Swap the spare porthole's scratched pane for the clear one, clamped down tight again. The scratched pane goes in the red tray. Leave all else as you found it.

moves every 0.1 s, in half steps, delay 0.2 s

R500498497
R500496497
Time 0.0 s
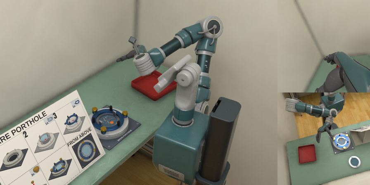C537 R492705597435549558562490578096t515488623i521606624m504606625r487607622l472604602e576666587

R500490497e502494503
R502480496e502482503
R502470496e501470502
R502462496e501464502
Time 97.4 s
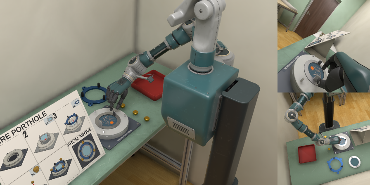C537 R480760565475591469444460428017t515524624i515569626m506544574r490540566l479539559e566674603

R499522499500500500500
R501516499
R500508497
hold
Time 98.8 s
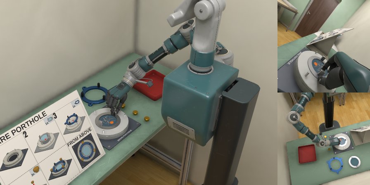C537 R480765565475591468444460428004t515532624i516560626m506544574r490540566l479539559e565678602

Rt500504499i501494498m500500499
Rt501509497i502490496m500500497r500500498l500500498
Rt502514495i502489495r500500497
Rt501513496m500500497l501500497
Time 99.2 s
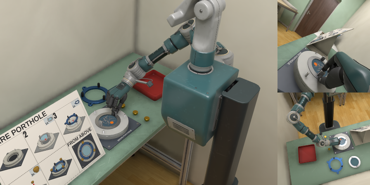C537 R479765565475591468444460428002t515532625i516555626m506544574r490540566l479539559e565678602

Rm500500497r500500497
Rt501511497m500500497r500500497l501501498
Rm500500497r500500497l500501498
hold
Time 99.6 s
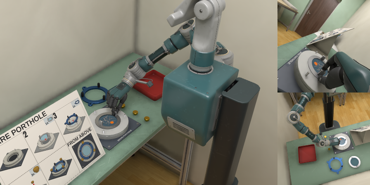C537 R480765566475592468444460428001t515534624i517555626m506544570r490540562l479539556e565678602

Rm500500497r500501497l500500498
R500498497
R500494497t502512496m500500497r500501498l500501498
R500490497
R500484497m500501498r499501498l500501498
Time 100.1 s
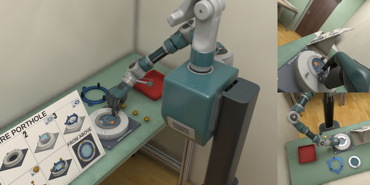C537 R480765565475592468444460428001t515533624i517555626m506544566r490541558l479540553e565678602

R500478497
R500468497
R503456500499502501500
R514454514499516501500
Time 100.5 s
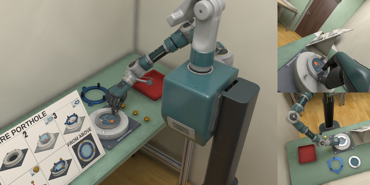C537 R479762565475592468444460428002t515533624i517555626m507545563r490542556l478542551e566675603

R527460526499532501500
R538476536500544500500
R540490542500550500500
R539496543500552500500
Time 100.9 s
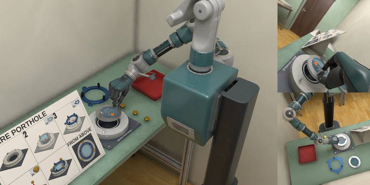C537 R483754570470591472434459437002t516534624i517555625m507545563r490542556l478542551e579671604

R539498543499550501500
R538498542499550501500
R538498542500550500500
R533498535500542500500
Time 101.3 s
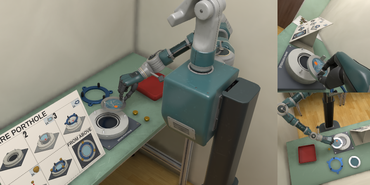C537 R490753580462591484416459465002t516534624i517555625m507545563r490542556l478542551e597674601

R527498526501532501500
R522498521501528501500
R520498522500528500500
R522496524500528500500
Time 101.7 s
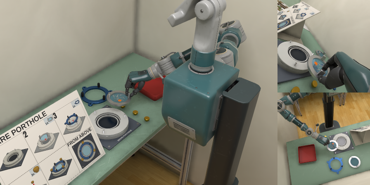C537 R496754587460591495409459490002t516534624i517555625m507545563r490542556l478542551e609679596

R520496525501528501500
R520496525501530501500
R525496529501536501500e528508482
R530494538501544501500e524496487
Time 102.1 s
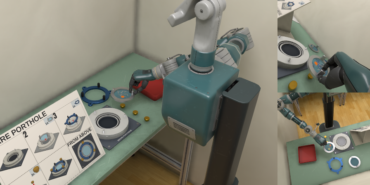C537 R501754593460592503409460508002t516534624i517555625m507545563r490542556l478542551e616683591

R533494543500550503500t503512496i501490496r500501500e517492491
R533494543500552503500e508494494
R535496542501552501500
R535496542501552501500
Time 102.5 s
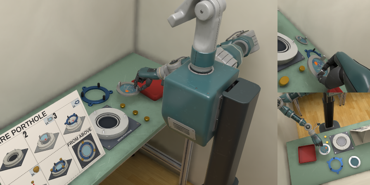C537 R507754601463591515416460536002t516534624i517555625m507545563r490542556l478542551e620683589

R535498542500552500500
R535500542500552500500
R535500542500552500500
R535498542501550499500
